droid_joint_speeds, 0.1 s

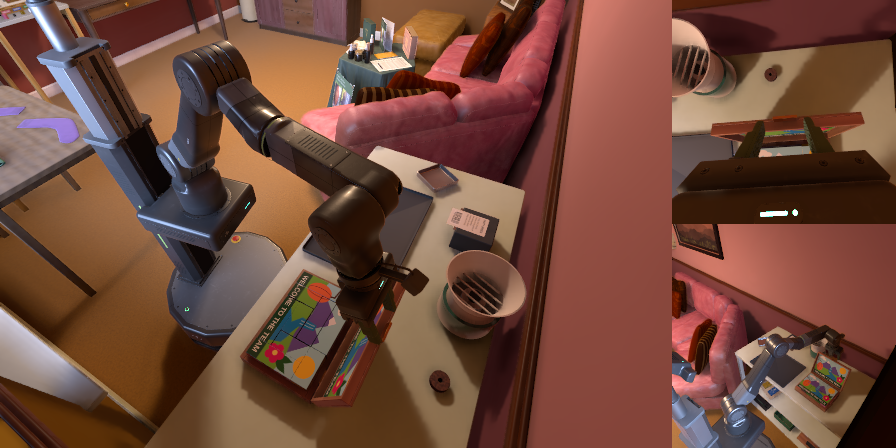R joints 23 50 41 5 70 -14, 717 -325 243, 34 -6 -94, -17 -99 0, 56. Torso joints 364. Base. Camera 722 -572 768, -22 62 -76, 94 33 0

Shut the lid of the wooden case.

[-0.01, 0.07, -0.01, 0.00, -0.06, 0.01, 0.49, 0.000, 0.000, 0.000, 0.00]
